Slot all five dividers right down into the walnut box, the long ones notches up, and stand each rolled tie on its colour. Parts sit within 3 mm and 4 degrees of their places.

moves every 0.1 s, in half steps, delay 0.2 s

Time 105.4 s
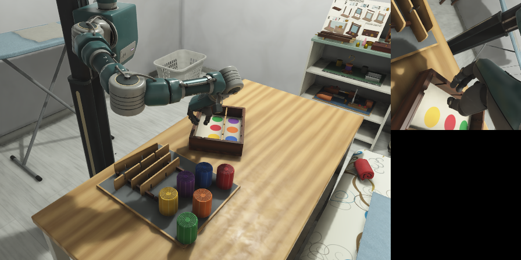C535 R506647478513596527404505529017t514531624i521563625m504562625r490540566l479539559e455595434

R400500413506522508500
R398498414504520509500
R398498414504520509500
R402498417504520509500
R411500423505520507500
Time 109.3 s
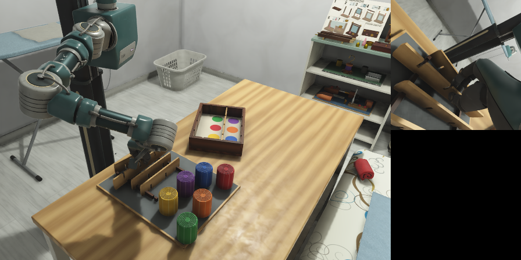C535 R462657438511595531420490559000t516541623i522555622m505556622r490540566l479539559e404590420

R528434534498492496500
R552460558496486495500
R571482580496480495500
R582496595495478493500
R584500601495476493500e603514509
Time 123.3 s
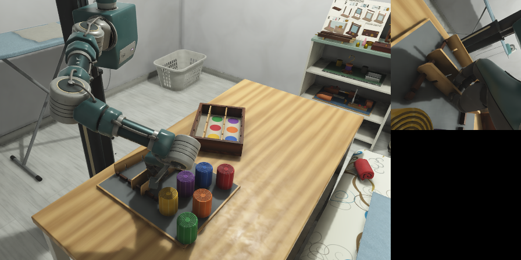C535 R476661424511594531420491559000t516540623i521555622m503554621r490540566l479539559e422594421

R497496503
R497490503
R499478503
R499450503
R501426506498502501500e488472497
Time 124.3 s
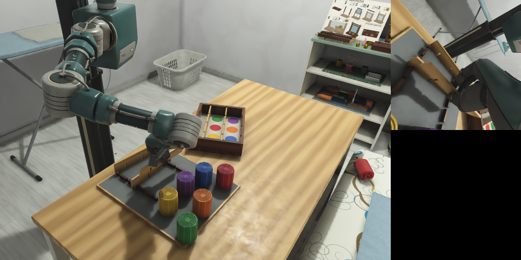C535 R478645428512595529422491562000t517540623i521555622m503553620r490540566l479539559e419589420

R571498622489540500500e530500504
R572500623489542500500e533498505
R572500623491542500500e545500508
R572500623490542498500e546504510
R572498623491542495500e554500513
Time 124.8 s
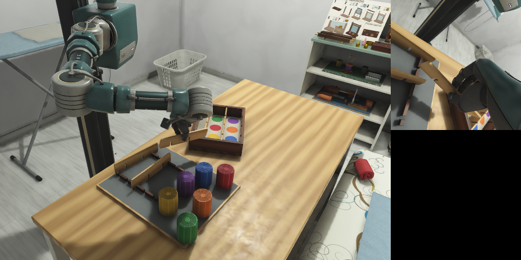C535 R495643455516598515446496584000t517540623i521555622m503553620r490540566l479539559e426589421

R573500625490542493500
R573500625492542492500
R573500625492542492500
R571502622493540490500e582488536
R565504611493536490500
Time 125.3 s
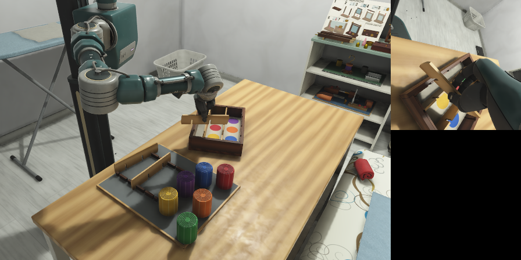C535 R513644485520598500479504598000t517540623i521555622m503553620r490540566l479539559e441589426

R553508595496532491500
R535512565497522493500
R521512537498512495500
R508508514
hold
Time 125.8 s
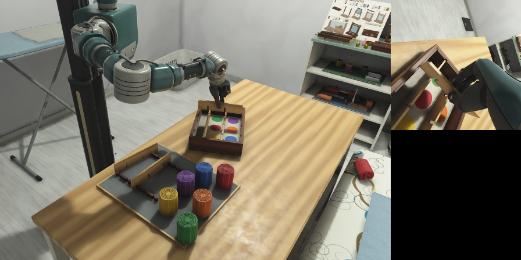C535 R528645510524596489509509599000t517540623i521555622m503553620r490540566l479539559e460587436

R499500503
hold
hold
hold
hold
R500500500
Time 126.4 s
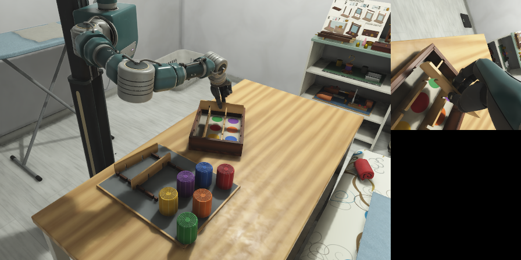C535 R529646511525596488511510599000t517540623i521555622m503553620r490540566l479539559e461587437

hold
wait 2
R499502503496498502500
R497506503492496501500
R498510505488496503500
R498510505489496505500
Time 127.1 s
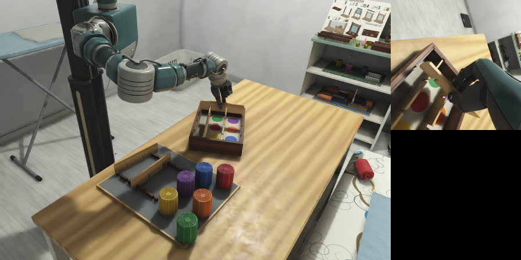C535 R529647511525596487510511599000t517540623i521555622m503553620r490540566l479539559e461587437

R499506503491498504500
R499504503495498502500
R498506505
R498508505
R498508501
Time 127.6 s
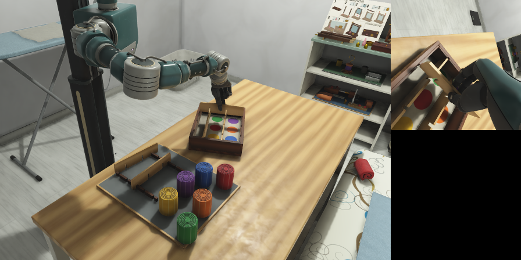C535 R529649511523595480507519598000t517540623i521555622m503553620r490540566l479539559e464586440

R498504496
R498504501
R499502507
R498502505
R497502499
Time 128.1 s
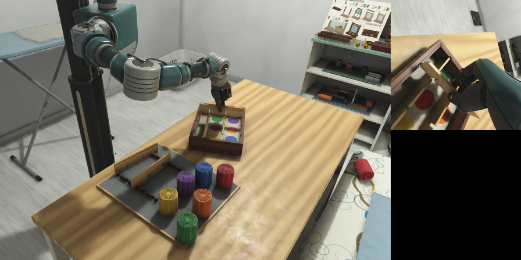C535 R529650511523595480507519598000t517540623i521555622m503553620r490540566l479539559e464587440

R497504499
R497504503
R498504505
hold
hold
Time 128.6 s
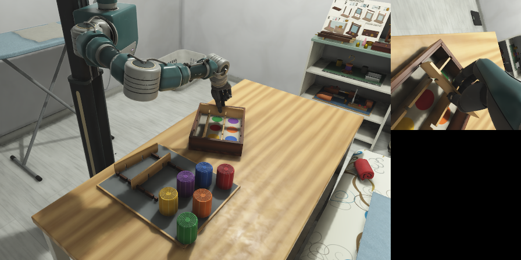C535 R529651511523595480507519598000t516540623i521555622m503553620r490540566l479539559e465587440

R497500503
R497494503
R497486503
R497478503e499482498
R498478501e500484500
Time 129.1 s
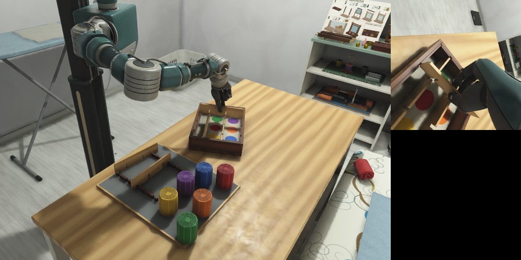C535 R529651511523595480507519598000t516540623i521555622m503553620r490540566l479539559e465587440

R498484501
hold
hold
R499502503498500501500
R499506503497498499500
R499508503497498499500
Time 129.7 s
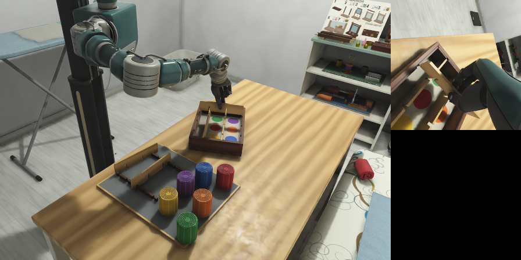C535 R529647511523595480507519598000t517540623i521555622m503552620r490540566l479539559e464585440

R499508503498498501500
R500508504
R500508504
R498506501
R497504499
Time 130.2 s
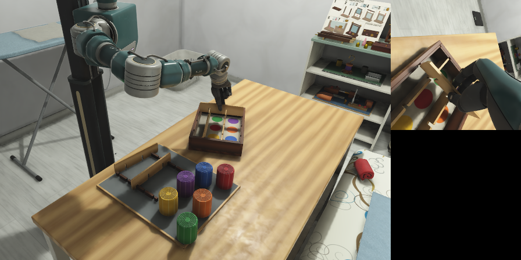C535 R529649511523595479505520598000t517540623i521555622m503552620r490540566l479539559e465585440

R499504503
R499502507
R500502504
R497502499
R497504499
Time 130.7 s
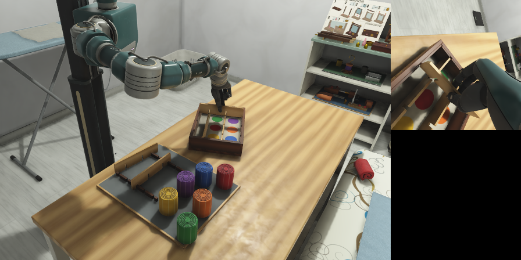C535 R529650511523595479505520598000t517540623i521555622m503552620r490540566l479539559e465586440

R499504503
hold
hold
R499500503
hold
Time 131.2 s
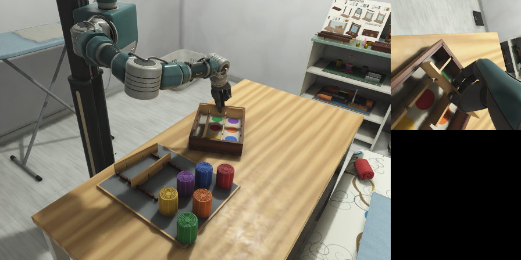C535 R529651511523595479505520598000t517540623i521555622m503552620r490540566l479539559e465587440

hold
R499502503499500498500
R499506503
R499510503
R499512503
R499512503
R499512503
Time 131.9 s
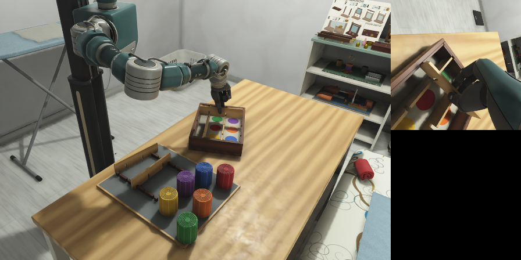C535 R529652511523595479505520598000t517540624i521555622m503552620r490540566l479539559e465587440

R499512503
R499514503
R499514503
R501518502
R501516502
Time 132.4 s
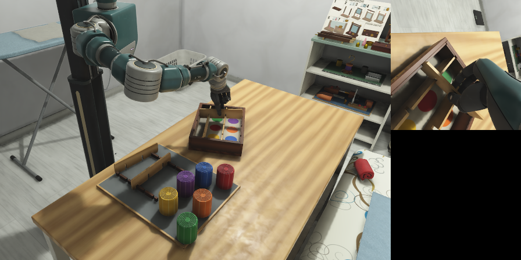C535 R529655511524595479506520598000t517540624i521555622m503552620r490540566l479539559e465588441

R499512503
R499512503
R499512503
R499512503
R499512503
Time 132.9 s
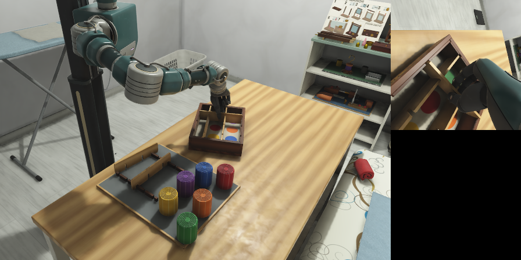C535 R529658511523595479506520598000t517540624i521555622m503552620r490540566l479539559e465590441

R499512503
R499512503
R499504503
R499498503
R499498503
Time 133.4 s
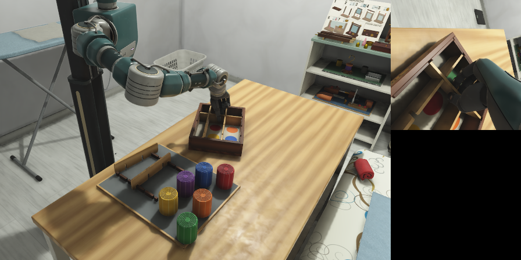C535 R529661511523595479506521598000t517540624i521555622m503552620r490540566l479539559e466592441

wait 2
Rt498490500i499505500m499508502
Rt499492499
Ri499505500
Rt499494500i500507501m500509503
Rt499498501i501504502m501504503
Rt499500501i501499501m501501502
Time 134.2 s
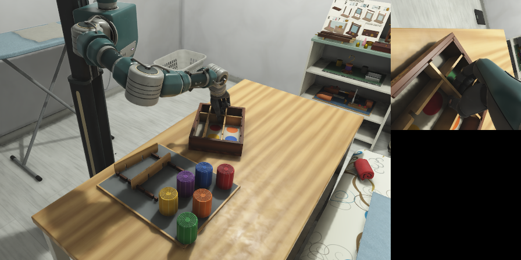C535 R529661511523595479505520598012t516533623i520559622m502560622r490540566l479539559e466592441

Rm501498501
Rt499501501i500497501
hold
Ri500501501
Ri500502501
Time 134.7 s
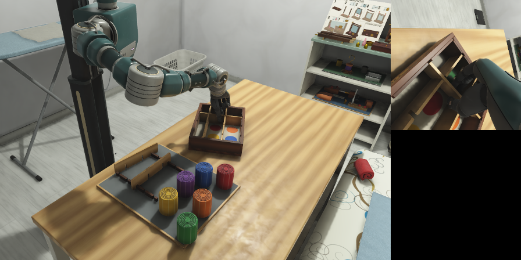C535 R529661511523595479505520598015t515531624i521561624m503563625r490540566l479539559e466592441

hold
R499498503
R499490503
R498478501e498484496
R498450501e498468495
R497428499500502500500
R489420490502512499500
R477432473504524498500
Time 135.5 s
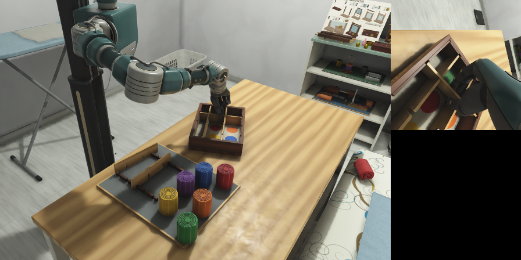C535 R529656511523595479505520598016t514531625i521562625m504562625r490540566l479539559e465589441

R459456448505542498500
R443480427509558496500
R431494414509568496500
R428498412508572494500e375500446
R428500412508574494500e375500459
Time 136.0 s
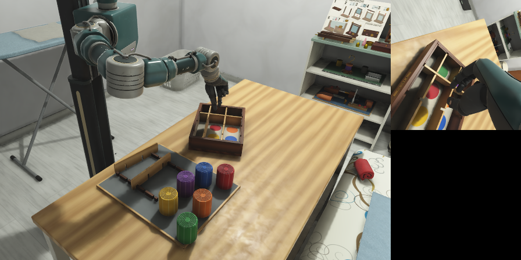C535 R522642501519595477532516593016t514531625i521562625m504562625r490540566l479539559e452582431

R430500411506576493500
R429500409504576494500
R430498411501576493500
R429500409501574493500
R430500411499574492500
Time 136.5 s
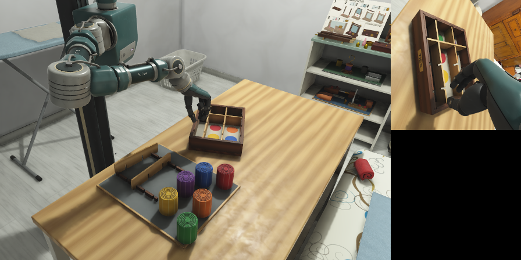C535 R503642477509596475583507555016t514531625i521562625m504562625r490540566l479539559e420583420

R429500409497574493500
R427500410496574491500
R429500409494574492500
R431502413491574491500
R437510421491566491500
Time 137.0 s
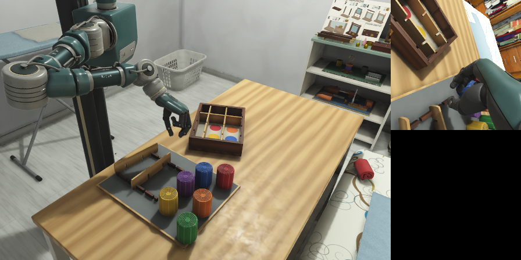C535 R485643453498596472600500493016t514531625i521562625m504562625r490540566l479539559e395585421

R446522432492556492500
R463524455494538496500
R481522476496520500500
R492512492498508501500
hold
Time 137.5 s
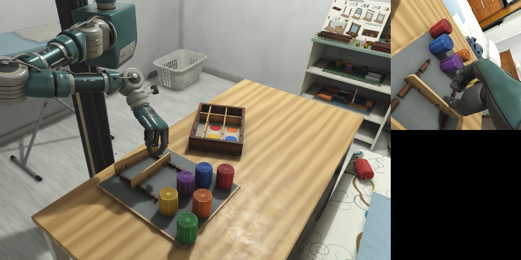C535 R470646434490595470582491444016t514531625i521562625m504562625r490540566l479539559e383584424

hold
R500504504
R500512504
R500530504
R500546504
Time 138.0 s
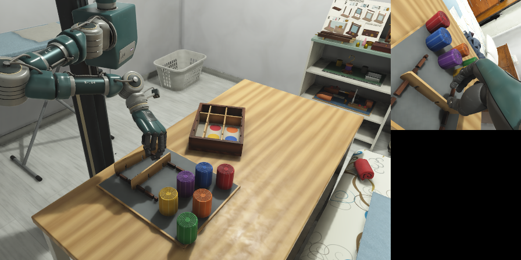C535 R469648433489595470580491441016t514531625i521562625m504562625r490540566l479539559e384584424

R500556504
R500552504
R499538503
R499520503
R499506503
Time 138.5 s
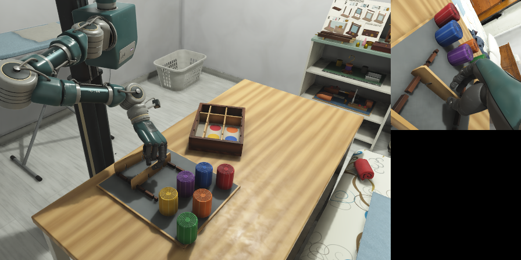C535 R469659433488595470580491441016t514531625i521562625m504562625r490540566l479539559e389585422

hold
hold
Rt503519495i500489496m501490495
Rt503520495
Rt503519495i500489496m501490495
Rt503519492i500490495m500490494
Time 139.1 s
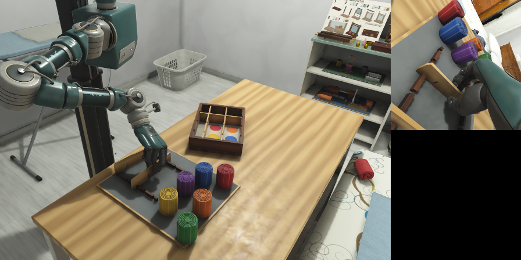C535 R469662433488595470580491441010t515535624i521560625m504560624r490540566l479539559e390586422

Rt503521491
R501500502
Ri499490496
hold
hold
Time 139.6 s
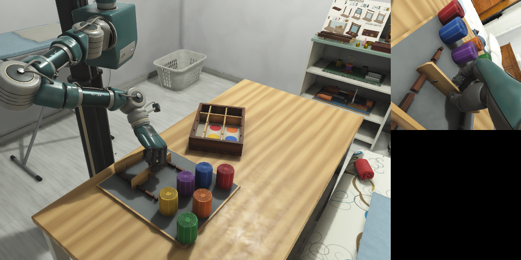C535 R469662433488595470580491441000t516541623i522556623m503556621r490540566l479539559e390586422

R501490502
R501476502
R502450504
R505428507502494499500
R516422521503480503500
R530432537506466504500
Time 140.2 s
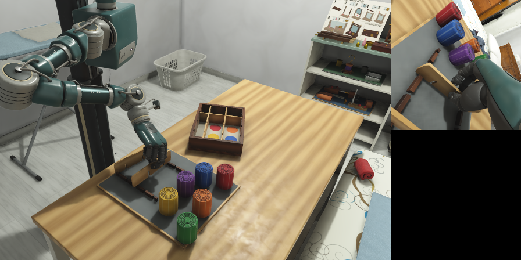C535 R469657433488595470581491441000t516541623i523556623m503555621r490540566l479539559e388585422

R546458554507450506500
R557482564510438507500
R562496571508432508500
R564498570508430508500
R565500572507430506500
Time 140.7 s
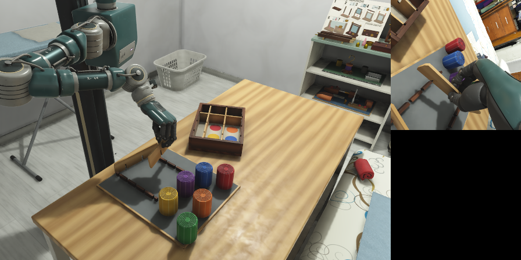C535 R477644442494596472594496466000t516541623i523555623m503555621r490540566l479539559e387584423

R562500571504430505500
R562500571502430504500
R562498571502430504500
R563500573502430504500
R562500571499428503500e593476498
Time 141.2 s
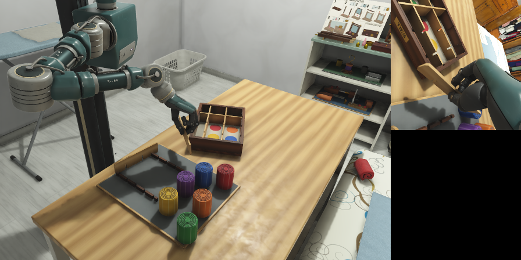C535 R493644459504597476597502526000t516541623i523556623m503555621r490540566l479539559e402586420

R562500571496428502500e601470506
R561496569494430501500e603480511
R559502574494430501500e605500519
R560500572493430499500
R555504565493438499500
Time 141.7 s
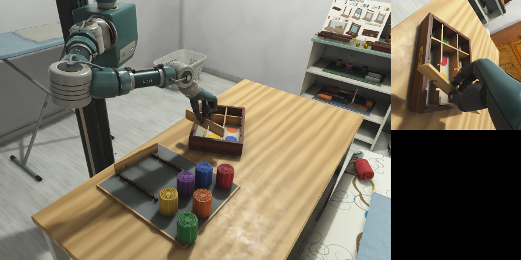C535 R512644479516597481558506581000t516541623i523555623m503555621r490540566l479539559e427583421

R546508554493448499500
R530510537493464499500
R513510520497480499500
R503506507499492498500
R499502503
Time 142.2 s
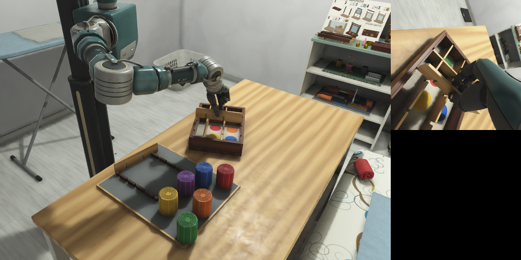C535 R525645494525596485513512598000t516541623i523555623m503555621r490540566l479539559e449585429

hold
hold
R499506503500504500500
R498512501500508500500
R498512501502508499500
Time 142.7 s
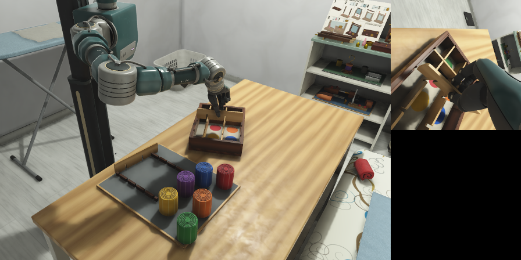C535 R526646494526596486510512599000t516541623i523555623m503555621r490540566l479539559e450585430

R498508501
R499508503500502500500
R500510504
R501508502
R499504498
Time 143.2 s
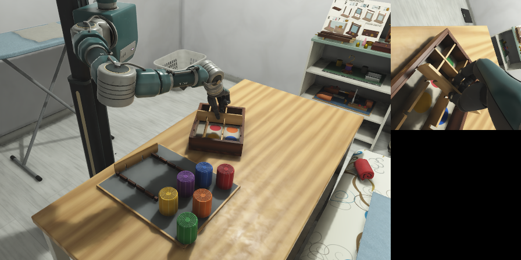C535 R526649494525596486514511598000t516541623i523555623m503555621r490540566l479539559e450587430

R498504501
R501504506
R500504504
R499502498
R500504500
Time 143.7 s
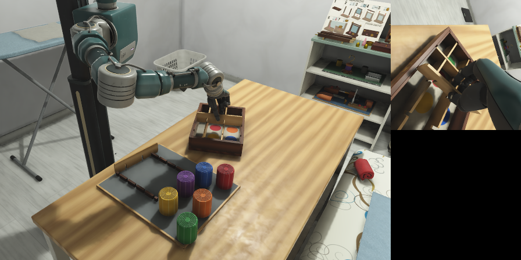C535 R526650494525596486514511598000t516541624i523555623m503554620r490540566l479539559e450587430

R499504503
R500504504
hold
hold
R501500502
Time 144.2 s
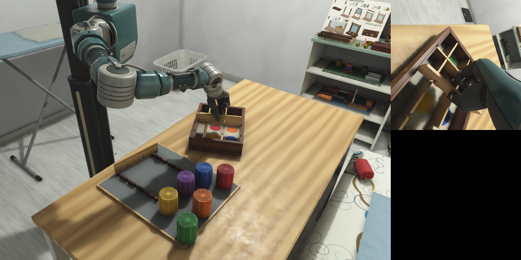C535 R526650494525596486514511598000t517541624i523555623m503554620r490540566l479539559e450588430

R501494502e497492497
R501484502e497488497
R499476503e500488500
R499476503
R497486503
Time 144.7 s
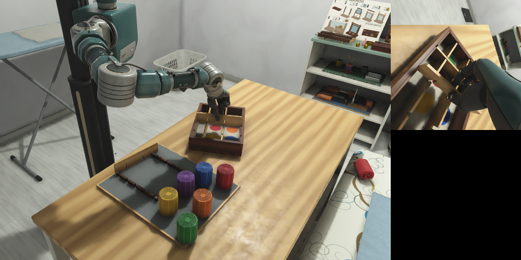C535 R526650494525596486514511598000t517541624i523555623m503554620r490540566l479539559e450587430

R499494503
hold
hold
hold
R499504503498500501500
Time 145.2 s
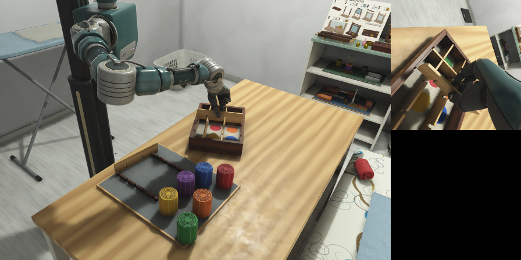C535 R526646494525596486514511598000t517541624i523555623m503554620r490540566l479539559e450585430

R499508503496500502500
R499510503496500502500
R499508503496500502500
R497508503
R497508503
R498506501
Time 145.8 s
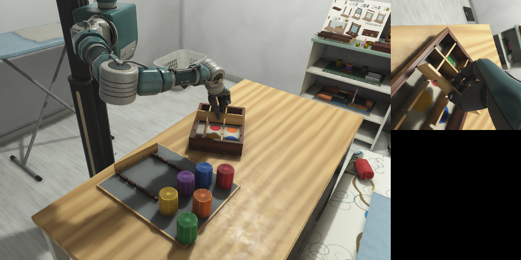C535 R526648494524596483514514598000t517541624i523555623m503554620r490540566l479539559e451585430

R499504498
R501502502
R499502507
R500502504
R497502499
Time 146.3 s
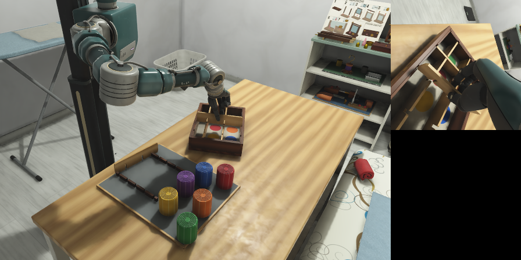C535 R526650494524596483514514598000t517541624i523555623m503554620r490540566l479539559e451586430

R497504499
R499504503
hold
hold
hold
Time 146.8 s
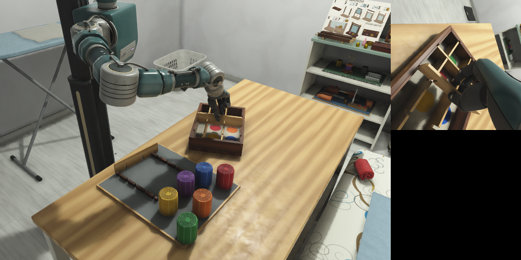C535 R526651494524596483514514598000t516541624i523555623m503554620r490540566l479539559e451587430

hold
R499502503
R499506503
R499510503
R499512503
R499512503
R499512503
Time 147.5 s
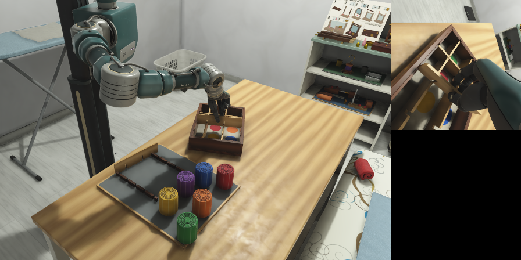C535 R526652494524596483514514598000t516541624i523555623m503554620r490540566l479539559e451587431

R499512503
R499512503
R499512503
R499512503
R499512503
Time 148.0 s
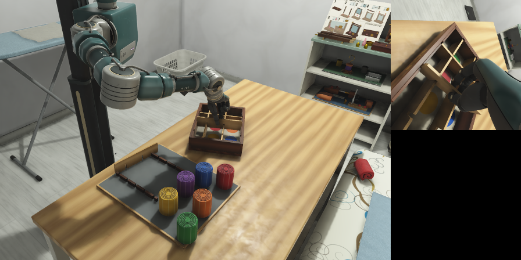C535 R526655494524596483514514598000t516541624i523555623m503554620r490540566l479539559e452589431

R499512503
R499512503
R499512503
R499512503
R499512503e503500501
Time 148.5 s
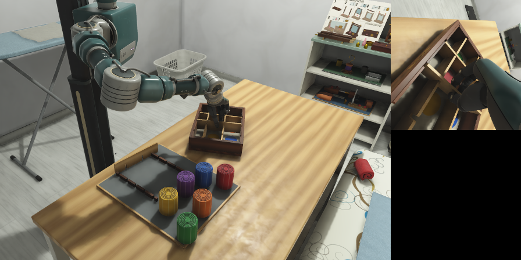C535 R526658494524596483514514598000t516541624i523555623m503554620r490540566l479539559e452590431

R499512503
R499510503
R497502503
R497498503
hold
hold
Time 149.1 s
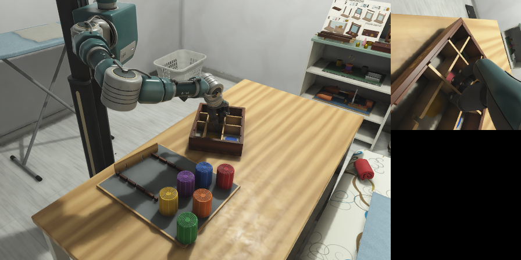C535 R526661494524596483514514598000t516541624i523555623m503554620r490540566l479539559e452591431

Rt498490500i500505500m500506501
Rt498492499i499505500m500505499
Rt499492499i499505500m501506500
Rt499494500i499506500m500508502
Rt499498501i500503501m500503503
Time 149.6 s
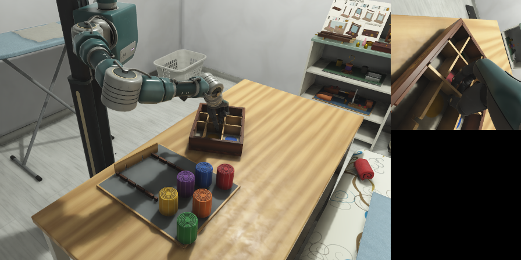C535 R526661494524596483514514598009t515534623i522559623m503558620r490540566l479539559e452590431

Ri500500501m500499502
Rt499501501i499496501m500497502
Ri499498501m500499502
Rm500501502
Ri500502501
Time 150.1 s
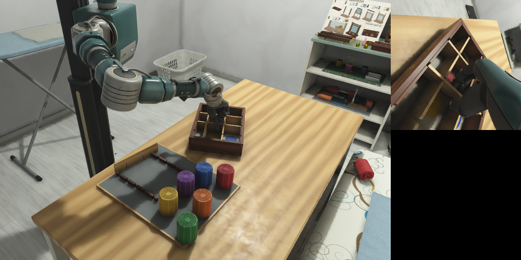C535 R526661494524596483514514598014t514531624i521561624m504561624r490540566l479539559e452590431

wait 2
R499490503
R499476503
R498450501
R495432498500498500500
R483432490500494500500
R464448479503486503500
